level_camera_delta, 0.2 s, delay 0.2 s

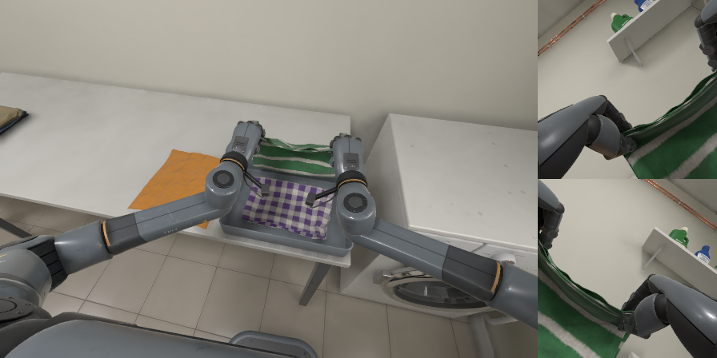R 179 445 459, 8 61 79, 6 -79 60, 1, tips 16 35 125, 24 52 125, 6 53 126, -13 47 121. L -27 443 504, 20 61 77, -18 79 -58, 0, tips 16 -36 125, 24 -52 125, 6 -53 127, -13 -48 121. Base. Head 9 52. Camera 1464, 0 78 62, 100 0 0

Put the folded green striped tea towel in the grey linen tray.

R501504503505499500499t501514496i499492497m500496498r500500500 L501504504505500498499t504476491i499514494m500509495r500500500 B500500500
